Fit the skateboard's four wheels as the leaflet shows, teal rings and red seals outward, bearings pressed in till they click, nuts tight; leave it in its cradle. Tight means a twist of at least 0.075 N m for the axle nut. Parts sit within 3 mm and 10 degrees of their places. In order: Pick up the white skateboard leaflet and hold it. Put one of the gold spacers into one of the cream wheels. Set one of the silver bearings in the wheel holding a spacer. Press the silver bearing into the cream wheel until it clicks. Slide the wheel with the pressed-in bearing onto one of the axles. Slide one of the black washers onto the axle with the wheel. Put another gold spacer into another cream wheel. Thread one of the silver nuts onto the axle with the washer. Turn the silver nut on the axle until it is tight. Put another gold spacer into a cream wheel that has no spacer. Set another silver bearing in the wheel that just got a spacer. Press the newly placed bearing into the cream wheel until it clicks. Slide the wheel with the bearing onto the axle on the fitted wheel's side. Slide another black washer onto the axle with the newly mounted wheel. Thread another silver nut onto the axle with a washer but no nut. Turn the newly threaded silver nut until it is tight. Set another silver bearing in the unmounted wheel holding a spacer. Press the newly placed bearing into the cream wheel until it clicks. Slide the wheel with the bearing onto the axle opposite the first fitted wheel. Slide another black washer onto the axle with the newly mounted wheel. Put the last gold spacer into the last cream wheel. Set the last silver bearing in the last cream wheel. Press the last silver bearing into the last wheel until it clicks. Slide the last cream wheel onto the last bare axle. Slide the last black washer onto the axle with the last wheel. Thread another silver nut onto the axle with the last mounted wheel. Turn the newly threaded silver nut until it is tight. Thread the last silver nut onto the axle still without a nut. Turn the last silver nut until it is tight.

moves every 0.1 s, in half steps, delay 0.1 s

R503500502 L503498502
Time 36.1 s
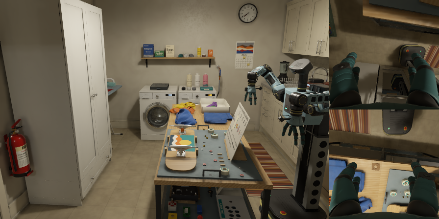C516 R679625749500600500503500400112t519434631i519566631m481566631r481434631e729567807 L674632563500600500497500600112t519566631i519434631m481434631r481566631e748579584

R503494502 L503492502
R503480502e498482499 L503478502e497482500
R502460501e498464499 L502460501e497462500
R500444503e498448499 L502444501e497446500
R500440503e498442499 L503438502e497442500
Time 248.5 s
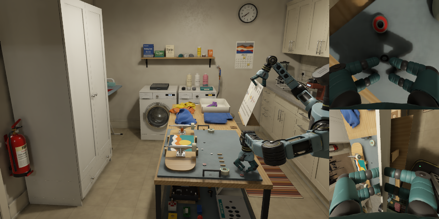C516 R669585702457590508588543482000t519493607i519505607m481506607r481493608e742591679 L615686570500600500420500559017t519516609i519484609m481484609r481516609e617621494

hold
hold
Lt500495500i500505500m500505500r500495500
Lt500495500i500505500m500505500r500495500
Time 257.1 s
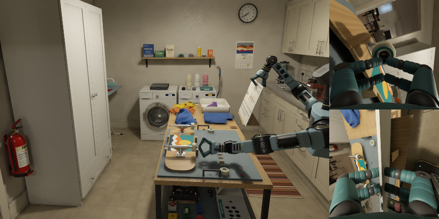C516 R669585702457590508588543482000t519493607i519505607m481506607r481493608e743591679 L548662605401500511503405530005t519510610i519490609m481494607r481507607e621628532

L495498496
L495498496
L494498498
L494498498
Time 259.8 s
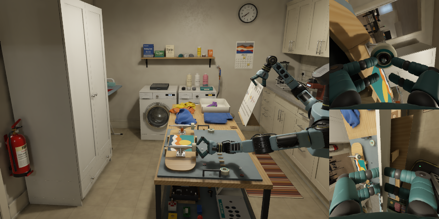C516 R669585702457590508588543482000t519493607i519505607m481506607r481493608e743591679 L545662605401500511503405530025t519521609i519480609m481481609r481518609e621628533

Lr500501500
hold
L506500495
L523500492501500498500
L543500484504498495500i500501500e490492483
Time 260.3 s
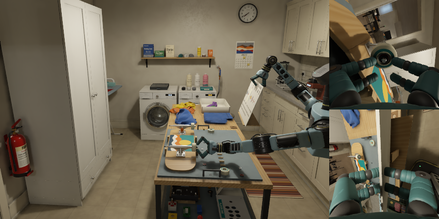C516 R669585702457590508588543482000t519493607i519505607m481506607r481493608e743591679 L546662605401500511503405530026t519520609i519479609m481480609r481520609e621628533

L556502467511490485500
L561506446519480474500
L559512429524472463500
L556514422529466457500
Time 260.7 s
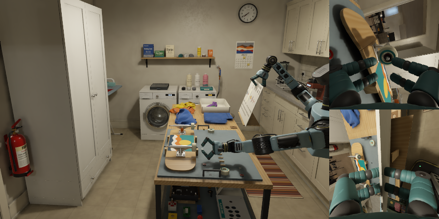C516 R669585702457590508588543482000t519493607i519505607m481506607r481493608e743591679 L555664598401511503490403522025t519520609i519479609m481480609r481520609e618627526

L553514430528464454500
L555514441530462452500
L556512454530464452500
L558512461532464452500
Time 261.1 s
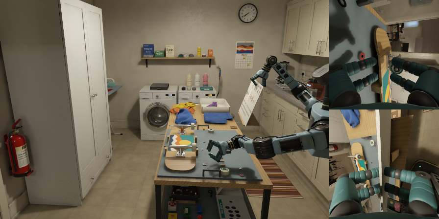C516 R669585702457590508588543482000t519493607i519505607m481506607r481493608e743591679 L563667588407534490465406504025t519520609i519480609m481480609r481520609e617627520

L557510465532462452500
L556510467531462451500
L556510467531462451500
L556510467531464451500e501508481
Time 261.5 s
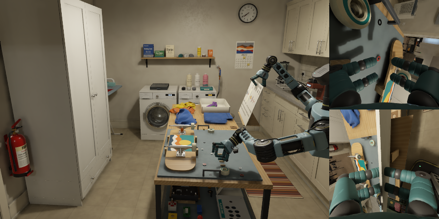C516 R669585702457590508588543482000t519493607i519505607m481506607r481493608e743591679 L573669582425563480441423476025t519520609i519480609m481480609r481520609e617629516

L559512469531464451500
L560512472530464452500
L564512477531464451500
L566512484531464451500
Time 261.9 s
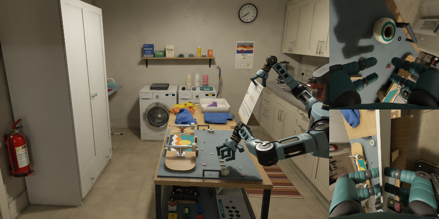C516 R669585702457590508588543483000t519493607i519505607m481506607r481493608e743591679 L582672578446582480431443455025t519520609i519480609m481480609r481520609e618631513

L568512488531464451500e504510478
L569512490531464451500e499498474
L570512491531464451500e497492466
L567512492530464452500
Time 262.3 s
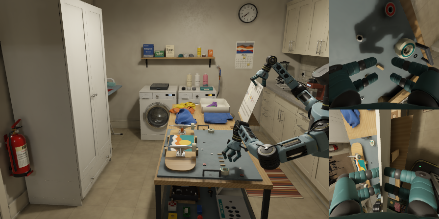C516 R669585702457590508588543482000t519493607i519505607m481506607r481493608e743591679 L594674576473595488430472434025t519520609i519480609m481480609r481520609e618633509

L560510492526470457500
L547508492520476465500
L529506494514486478500
L515502496507492487500
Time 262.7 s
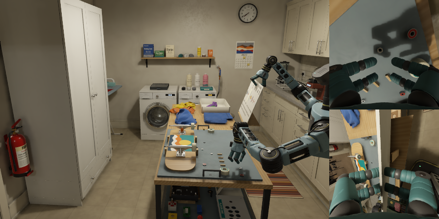C516 R669585702457590508588543482000t519493607i519505607m481506607r481493608e743591679 L604676576497600499439498420025t519520609i519480609m481480609r481520609e619635502

hold
hold
hold
hold
hold
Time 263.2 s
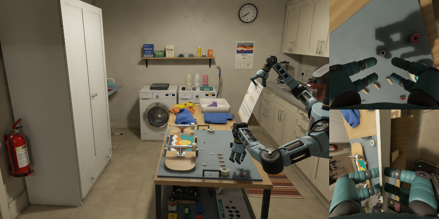C516 R669585702457590508588543482000t519493607i519505607m481506607r481493608e743591679 L604676576500600500441500420025t519520609i519480609m481480609r481520609e620635502

L502500497
L503500500
hold
L501500498
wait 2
L501520498500498500500t500499500i500501500m500501500r500499500
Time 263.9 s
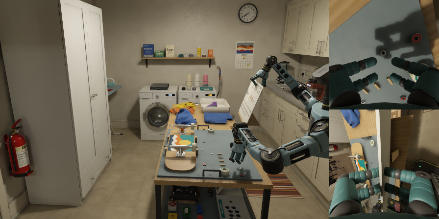C516 R669585702457590508588543482000t519493607i519505607m481506607r481493608e743591679 L605676576500600500441500420025t519520609i519480609m481480609r481520609e620635502

Rt500509492i500487491m500486488 L499538502501496498500t500498498i500504498m500504498r500496498
L499552502501494498500t500499500i500501500m500501500r500499500
L497550500t500498499i500503499m500503499r500497499
L500536500t500497501i500503501m500502501r500498501
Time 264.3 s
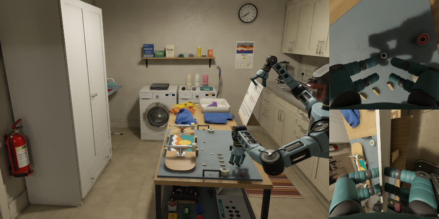C516 R669585702457590508588543482000t519493607i519506608m481506607r481493608e743591679 L604683577501600500443500418021t519519608i519482608m481482608r481518608e621638502

L501518498t500499500i500502500m500502500r500498500
Lt500498501i500502501m500501501r500499501
Lt500499499i500502499m500502499r500498499
Lt500500501i500500501m500500501r500500501
Lt500499499i500502499m500503499r500497499
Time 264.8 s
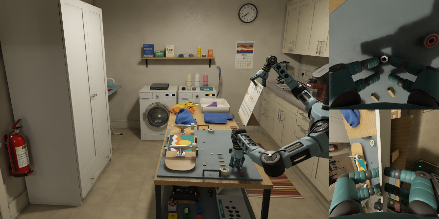C516 R669585702457590508588543482000t519493607i519506608m481506607r481493608e743591679 L604686577501600500443501418016t519516609i519484608m481485609r481515609e621638502

Lt500496501i500504501m500504501r500496501
L500498497500500503500t500495500m500505500r500495500
Li500504501m500504501r500496501
Lt500495500i500505500m500505500r500495500
Lt500495500i500505500m500505500r500495500
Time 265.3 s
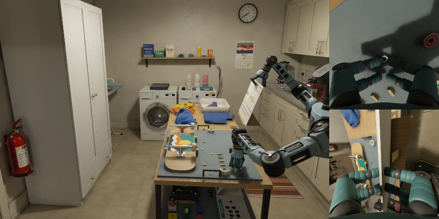C516 R669585702457590508588543482000t519493607i519506608m481506607r481493608e743591679 L604686577499600500443500418007t519512609i519488609m481489609r481511609e621638502

Lt500501500i500500499m500505500r500495500
Lt500499500i500501500m500501500r500499500
Lt500498498i500504497m500502498r500498498
Lt500495498i500506497m500505496r500495496
L502500497i500507496
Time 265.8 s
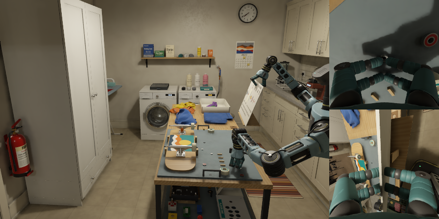C516 R669585702457590508588543482000t519493607i519506608m481506607r481493608e743591679 L604685577499600500443500418003t519510609i519490609m481493609r481507609e621638502

Lt500495497m500505496r500495496
L502498497i500508495m500505496r500495496
Lt500494496i500509494m500506495r500494495
L502498497500500500500r500494496
hold
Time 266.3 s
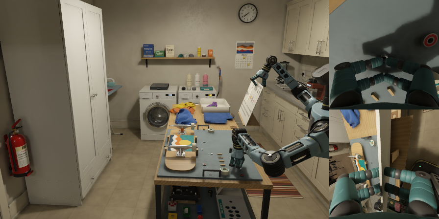C516 R669585702457590508588543482000t519493607i519506608m481506607r481493608e743591679 L604685577499600500443500418003t519509609i519490609m481494608r481506607e621638502

L500496497
hold
hold
L501488496502498501500
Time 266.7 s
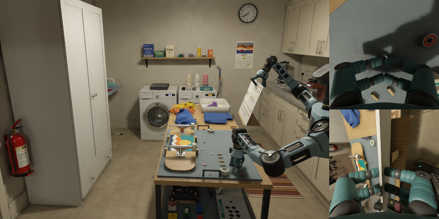C516 R669585702457590508588543482000t519493607i519506608m481506607r481493608e743591679 L604685577500600500443500418003t519509609i519490610m481494608r481506608e621638502

L499472494503496502500
L494464488508492506500
L488466482513486509500
L484476474516482512500
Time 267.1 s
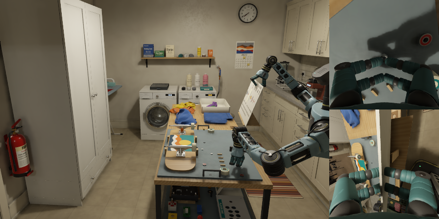C516 R669585702457590508588543482000t519493607i519506608m481506607r481493608e743591679 L603681576498600503445501416003t519509609i519490610m481494608r481506608e621637499

L483482473518478513500
L483486473519478514500
L483486473519476514500
L483486473519478514500
